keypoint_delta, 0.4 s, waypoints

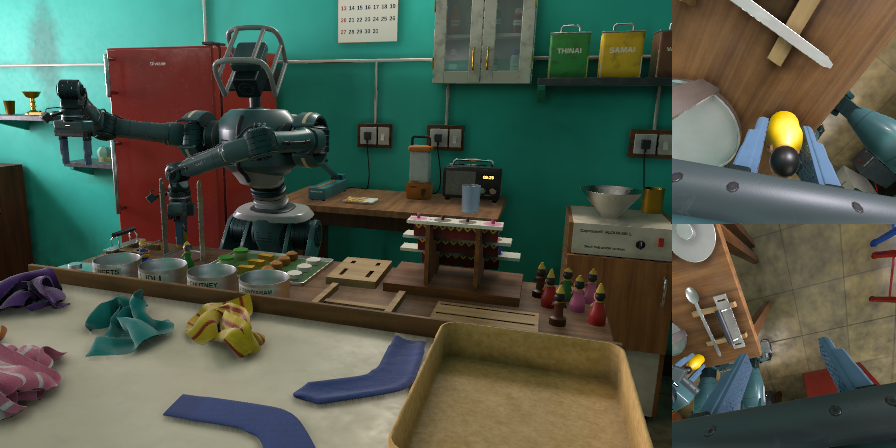R -787 204 1752, 0 100 0, -94 0 35, 75. L -477 445 1739, 0 100 1, 1 -1 100, 35. Base. Camera 475, 0 22 98, 100 -1 0

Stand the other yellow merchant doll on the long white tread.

R500500500 L513339489498500464499499534 B500500500
